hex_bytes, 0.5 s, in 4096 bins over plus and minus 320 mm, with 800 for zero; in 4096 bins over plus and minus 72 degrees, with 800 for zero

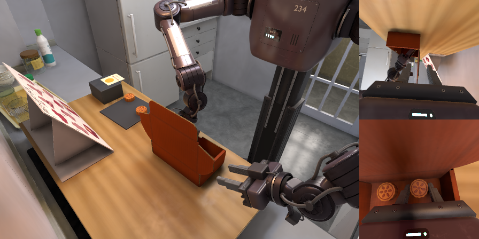R -31 603 541, -38 83 -41, -74 0 68, 47. L 119 479 358, -65 47 60, -68 0 -73, 42. Camera 711, 0 64 77, 100 1 0

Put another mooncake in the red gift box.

7FE80380280080080068B8008008008008008009F0
